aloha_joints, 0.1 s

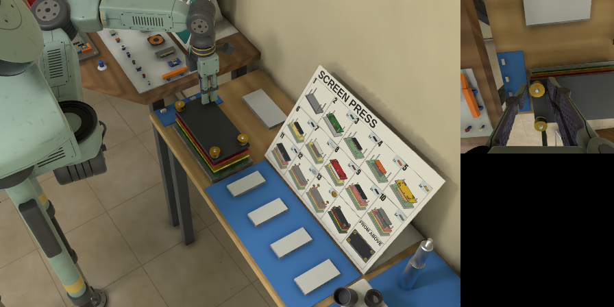R joints -80 109 82 115 70 89 -30, 628 144 105, 0 0 -100, -10 -100 0, 36. Torso joints 530. Camera 154 -799 1099, 32 55 -77, 86 -51 -1
[-1.403, 1.895, 1.428, 2.011, 1.219, 1.557, -0.530, 0.30, 0.530]

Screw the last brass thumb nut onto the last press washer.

[-1.403, 1.899, 1.434, 2.012, 1.218, 1.550, -1.035, 0.30, 0.531]
